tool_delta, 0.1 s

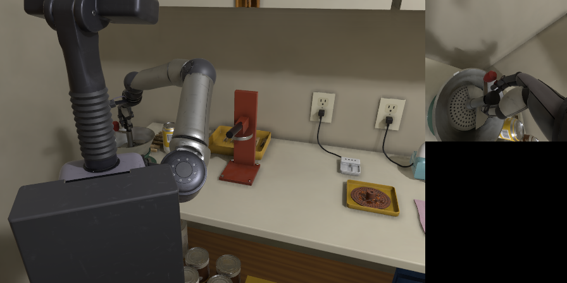R -315 489 1135, 1 100 -1, -57 2 82, 35, tips 13 16 105, 20 63 105, 5 64 106, -9 34 54. Base. Camera 671, -1 44 90, 100 2 0

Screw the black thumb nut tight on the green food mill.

R494501498498500431499t500499500i500499500m500498500r500500501 B500500500
